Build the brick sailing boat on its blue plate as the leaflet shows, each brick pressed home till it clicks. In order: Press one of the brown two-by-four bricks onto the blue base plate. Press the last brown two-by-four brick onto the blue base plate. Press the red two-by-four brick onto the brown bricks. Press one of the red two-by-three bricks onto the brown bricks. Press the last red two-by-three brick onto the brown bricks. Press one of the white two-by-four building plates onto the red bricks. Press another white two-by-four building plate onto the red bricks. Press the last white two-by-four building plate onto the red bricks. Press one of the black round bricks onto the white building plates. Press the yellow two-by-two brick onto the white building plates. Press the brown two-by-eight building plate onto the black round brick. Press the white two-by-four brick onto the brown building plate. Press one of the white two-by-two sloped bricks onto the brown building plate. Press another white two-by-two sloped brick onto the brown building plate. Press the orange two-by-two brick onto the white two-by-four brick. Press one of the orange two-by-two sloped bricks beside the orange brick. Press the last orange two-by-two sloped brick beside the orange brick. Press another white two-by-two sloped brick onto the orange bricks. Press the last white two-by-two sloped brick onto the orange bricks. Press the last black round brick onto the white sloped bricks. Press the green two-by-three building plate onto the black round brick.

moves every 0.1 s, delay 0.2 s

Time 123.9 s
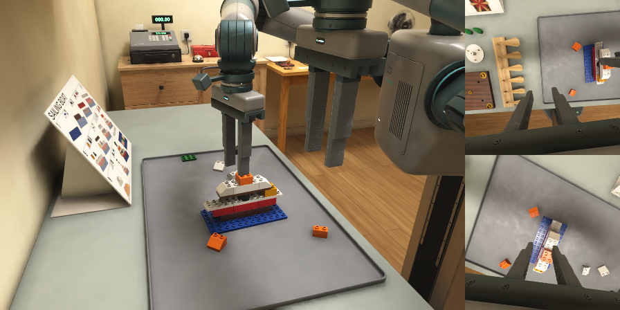C524 R501585414500600500445500583043e513505499 L532552362500600500468500595043e570511291

R485531471500477501500
R486538471499478501500
R486543472499479501500
R489542479499484501500
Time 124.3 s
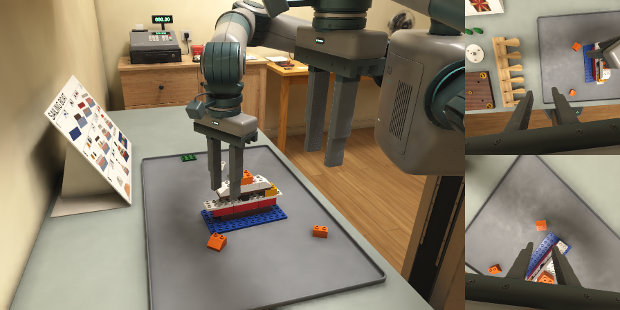C524 R494596403500600501422500563043e512517485 L532552362500600500468500595043e570510291

R493536487500489501500
R497522494
R500510498
hold
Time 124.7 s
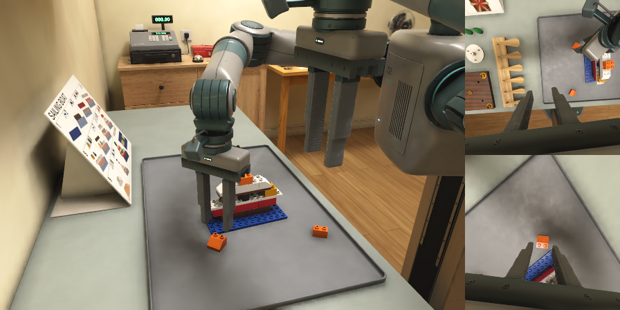C524 R491610397500600501413500550043e512527478 L532552362500600500468500595043e570510291

hold
hold
R500511501499499500500
R500523501
R501529502
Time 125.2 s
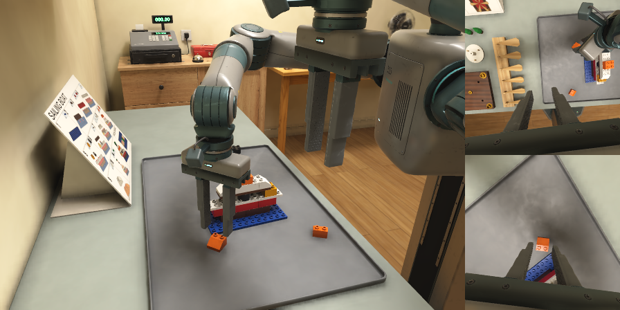C524 R491610396500600500413499550043e511528478 L532552362500600500468500595043e570510291

R501524501
R501513501
R501505501
hold
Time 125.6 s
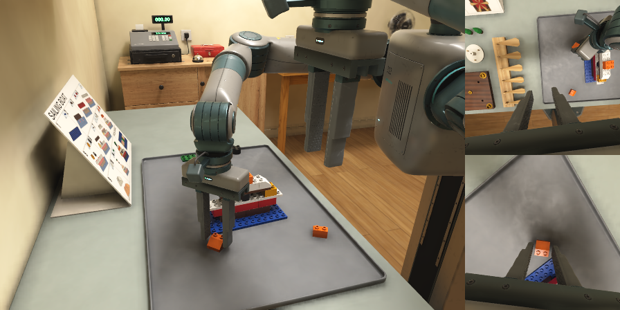C524 R491619397500600500413500549043e511533478 L532552362500600500468500595043e570510291

R501499501500500500460
R501499501500500500460
R501499501500500500490
R501499501500500500490
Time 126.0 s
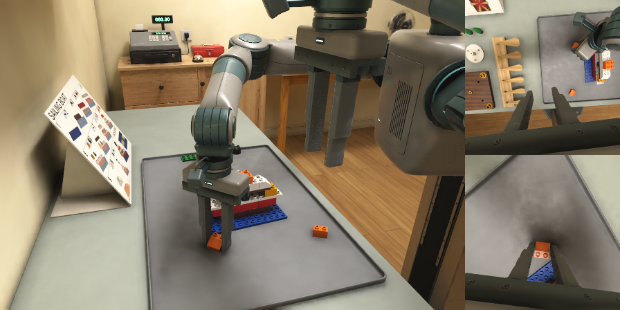C524 R491620397500600500413500549031e511534478 L532552362500600500468500595043e570510291

R501496501500500500490
R501482502500501500500
R502464504500502500500
R503448509500507500500
R505441515500512500500
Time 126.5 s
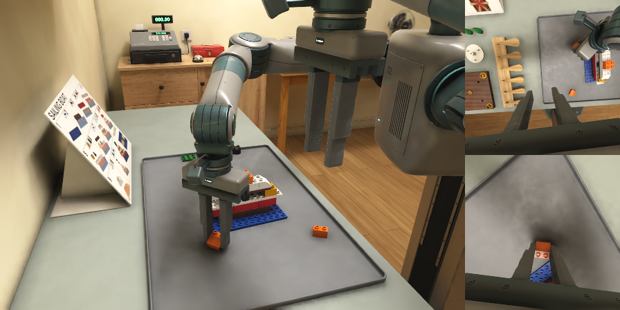C524 R491617397500600500413500549031e511533478 L532552362500600500468500595043e570510291

R507444521500517500500
R508453526500520499500e502464524
R509465528500522499500e502470525
R509474529500523499500e502475525
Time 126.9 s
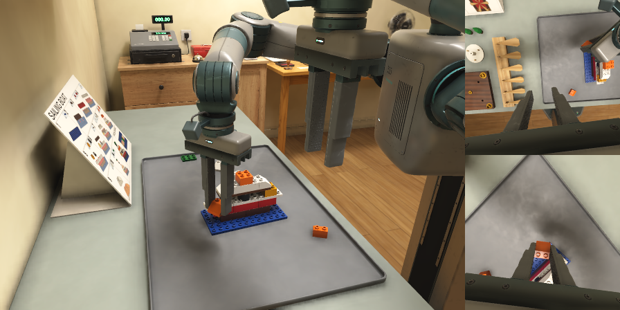C524 R492598402499600500421500562031e511521483 L532552362500600500468500595043e570510291

R509482529501523500500e501483526
R509487529501523500500e501486525
R509494528500523500500
R508501528500522499500
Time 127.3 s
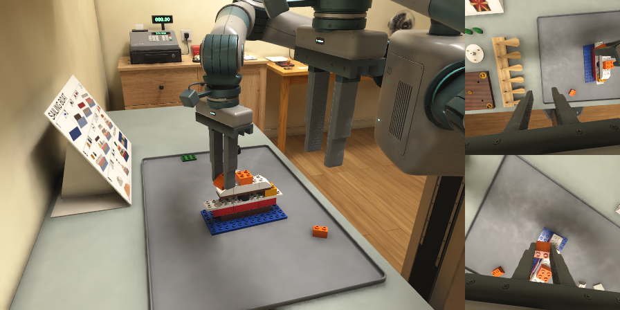C524 R496589413499600500444500583031e512510495 L532552362500600500468500595043e570511291

R507510523500518499500
R505516517500513499500
R504514509500508500500
R502507504
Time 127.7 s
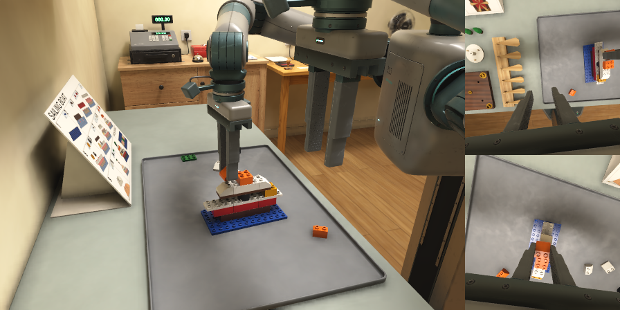C524 R498591420500600500463500593031e512508502 L532552362500600500468500595043e570511291

hold
hold
hold
R502503504
R504507505
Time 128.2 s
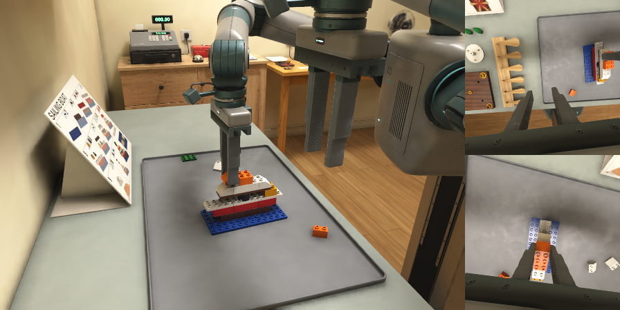C524 R498594421500600500467500595031e512509504 L532552362500600500468500595043e570511291

hold
R503502501
R503501499
R503501498
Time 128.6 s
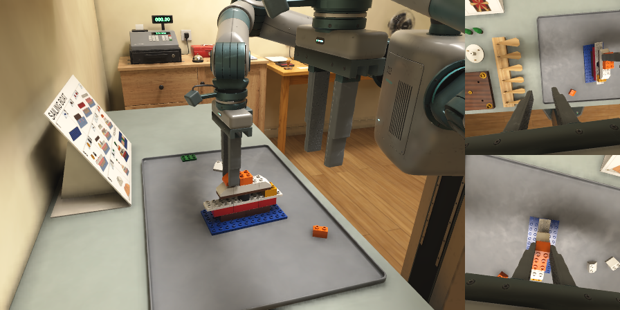C524 R499595422500600499467501595031e512510505 L532552362500600500468500595043e570511291

hold
R501502500
R501505501
R501508501
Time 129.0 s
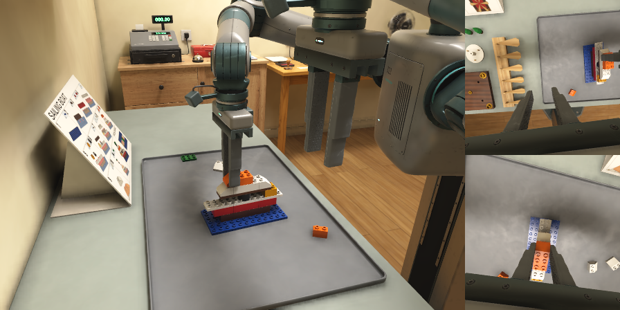C524 R499595422500600500467500595031e512510504 L532552362500600500468500595043e570511291

R501509501
hold
hold
R501503501
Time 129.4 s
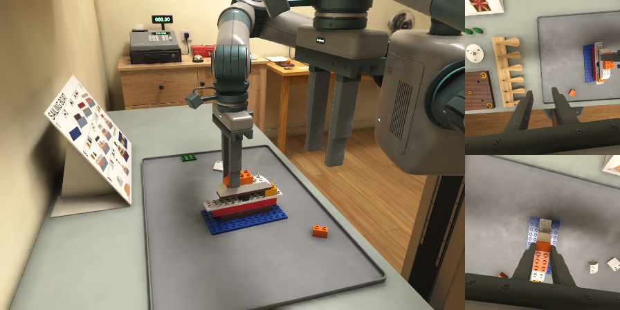C524 R499596422500600500467500595031e512510504 L532552362500600500468500595043e570511291

R501500501
R501499501
R501499501500500500512
hold
R501496501
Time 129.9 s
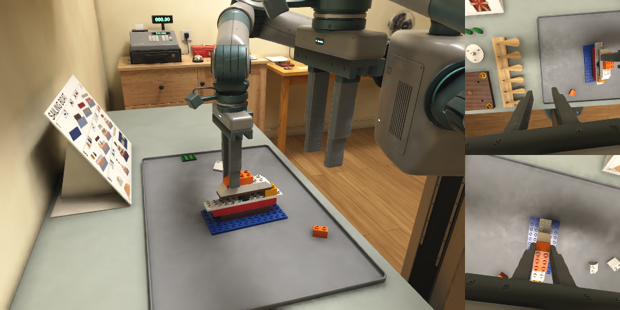C524 R499596422500600500467500595043e512510504 L532552362500600500468500595043e570511291

R503483501500499500500
R507470499500496500500
R522465495500487500500
R540472490500478500500
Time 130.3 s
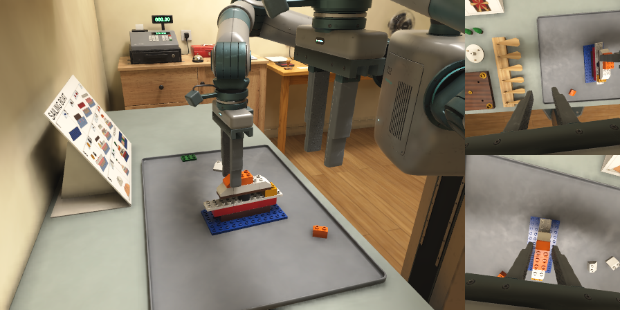C524 R499594422500600500467500594043e512510504 L532552362500600500468500595043e570511291

R553488486500471500500
R559504485500468500500
R559517484500467500500e500506475
R558525485500468500500
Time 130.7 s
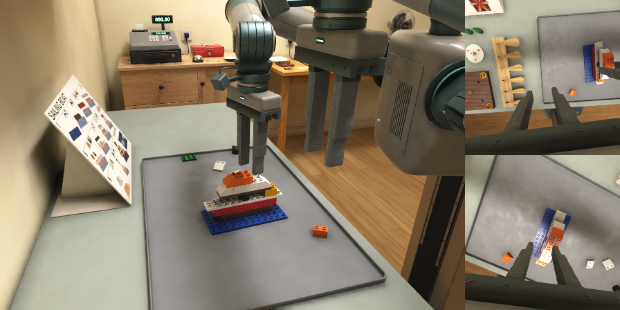C524 R515586417500600500440500580043e514504501 L532552362500600500468500595043e570511291

R556529485500469499500
R555533486500470499500
R552536487500471499500
R548537488500474500500
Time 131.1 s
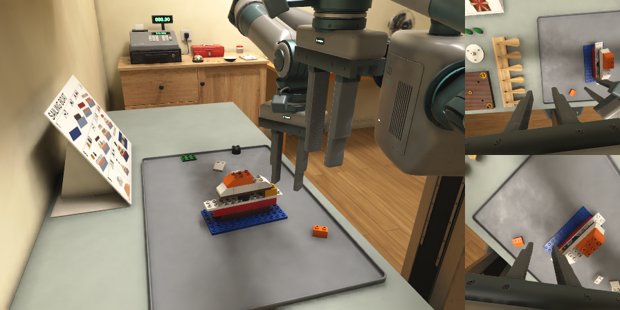C524 R532594412500600500417500555043e514507494 L532552362500600500468500595043e570511291

R538534491500480500500
R526528494499486500500
R514517497
R506508500
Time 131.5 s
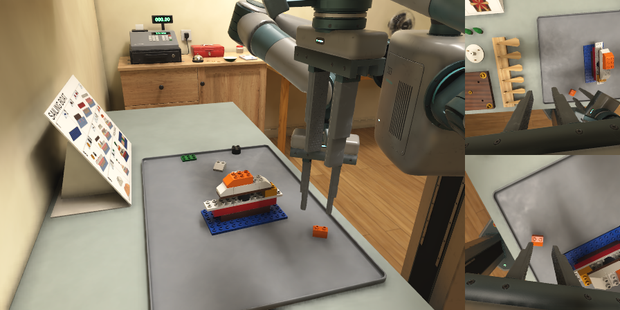C524 R547607407499600501404499529043e513514482 L532552362500600500468500595043e570511291

R503502501500499500500
R501500501
hold
R501501500
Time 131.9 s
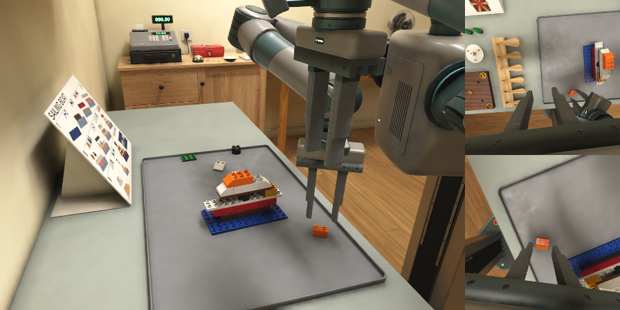C524 R549610407500600500403500524043e513517479 L532552362500600500468500595043e569511291

R501512500
R501523500
R501527501
R501523501
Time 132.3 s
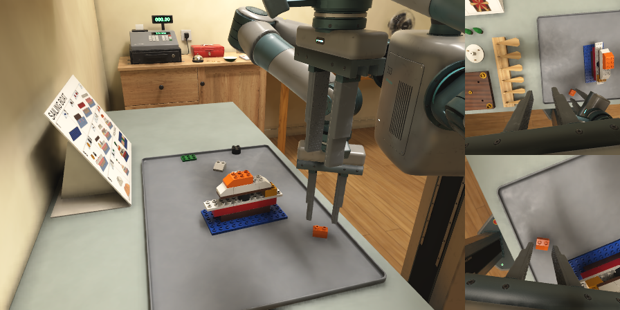C524 R549612407500600500403500524043e513518479 L532552362500600500468500595043e570511291

R501513501
hold
hold
R501500501500500500460
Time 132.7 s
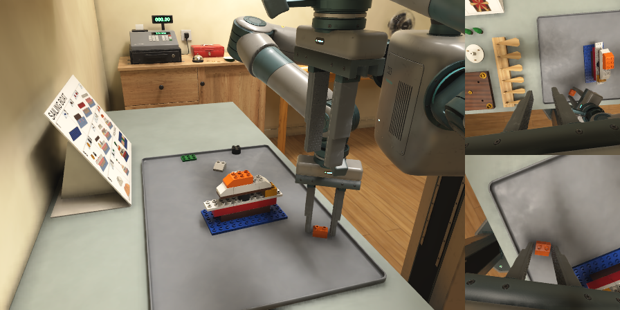C524 R549620407500600500403500524043e512524477 L532552362500600500468500595043e570511291

R501500501500500500460
R501500501500500500460
R501499501500500500490
R500497501500500500490
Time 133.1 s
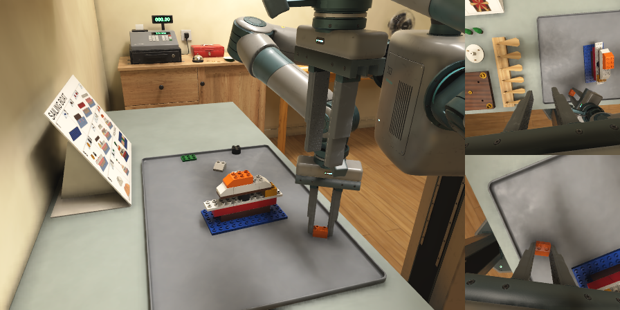C524 R549620407500600500403500524031e512524477 L532552362500600500468500595043e570511291

R498485502500502500490
R494470504500505500500
R488460508500510500500
R482458513500516500500
R477463515500519500500
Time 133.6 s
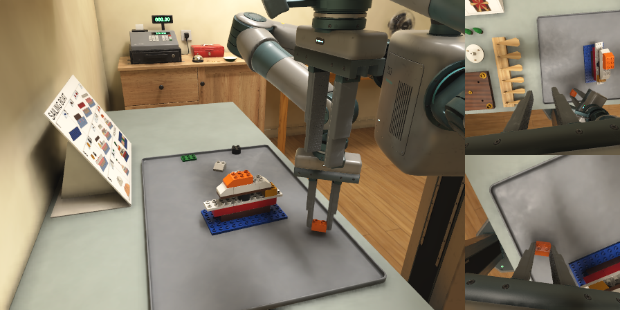C524 R547612408500600500404500529031e512519480 L532552362500600500468500595043e570511291

R475468516500521500500e500478528
R475474516500521500500e501481526
R475477516500522500500e501483525
R475480515500522500500
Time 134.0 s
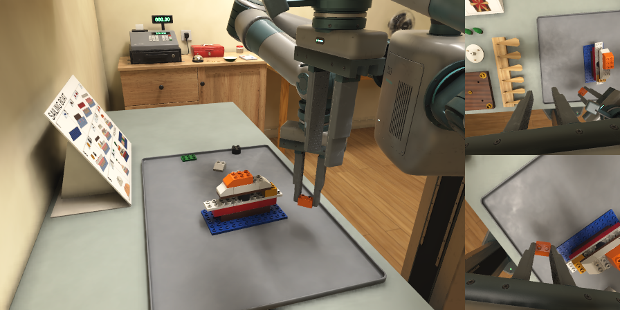C524 R540602412500600500413500548031e512513488 L532552362500600500468500595043e570511291

R475482516500522500500
R475485516500521500500
R475486516500521500500
R475488516500521500500
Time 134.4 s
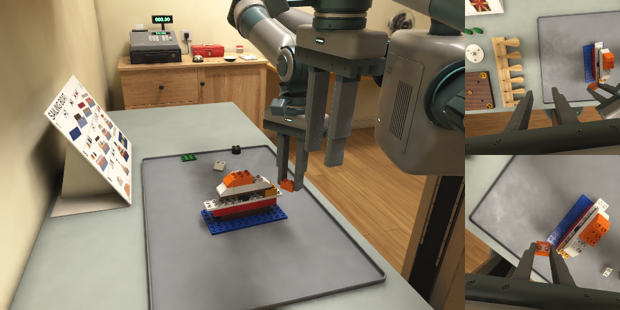C524 R531595417500600500428500570031e513507497 L532552362500600500468500595043e570511291

R475489516500521501500
R475492516500521501500
R476496515501521501500
R480504513501517500500
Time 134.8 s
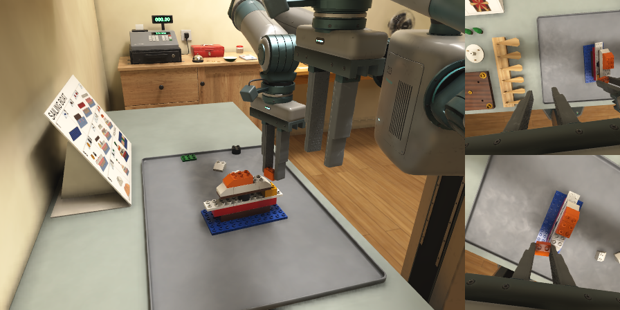C524 R521591423500600500451500587031e514504506 L532552362500600500468500595043e570511291

R486510510500512500500
R493510506500507500500
hold
R500501501
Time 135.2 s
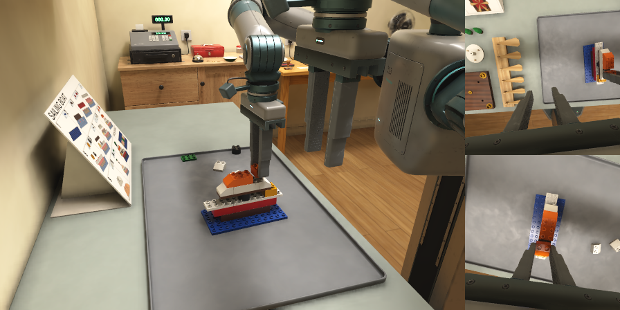C524 R515593427500600500466500594031e513505509 L532552362500600500468500595043e570511291

hold
hold
R500503499
R499506498
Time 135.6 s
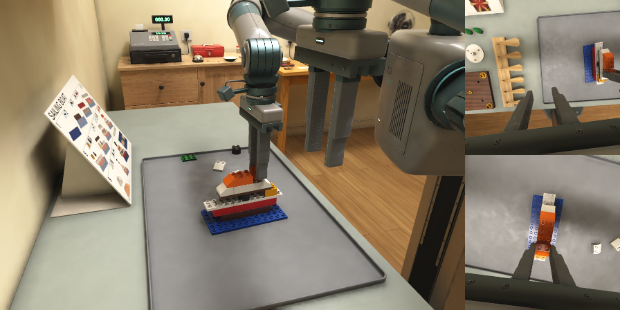C524 R515594427500600500467500595031e513505509 L532552362500600500468500595043e570511291

R499506498
R499502500
R499501502499500500500
R499501504
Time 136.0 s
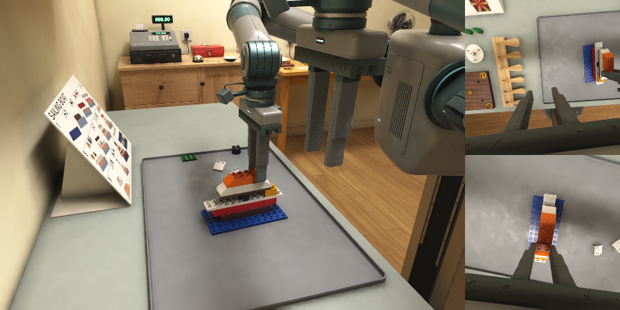C524 R514595427500600501467499595031e513506508 L532552362500600500468500595043e570511291

hold
R501502502
R501506501
R502509500
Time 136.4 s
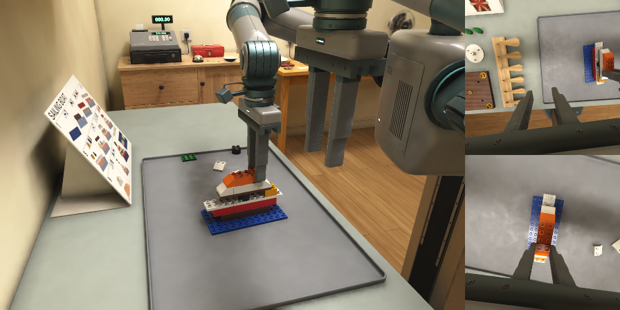C524 R514595427500600500467500594031e513507510 L532552362500600500468500595043e570511291

hold
R501507500
hold
hold
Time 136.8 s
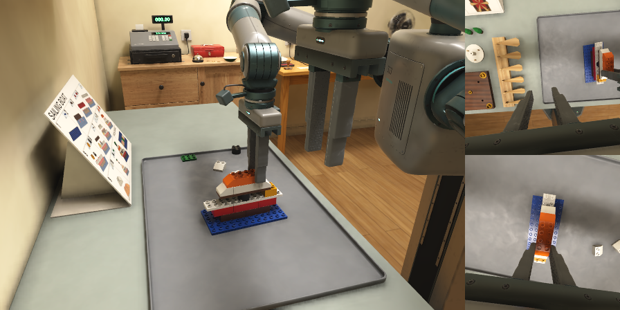C524 R514596427500600500467500595031e513507509 L532552362500600500468500595043e570511291

R501503501
R501500501500500500512
R501499501
hold
R502497501
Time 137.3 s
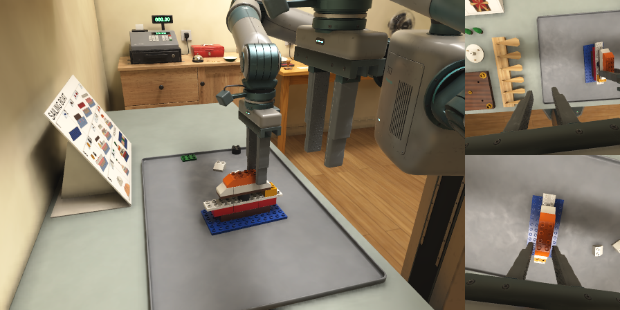C524 R514597427500600500467500595043e513507509 L532552362500600500468500595043e570511291

R502495501
R500483503500499500500
R498470508500497500500
R492465522500491500500
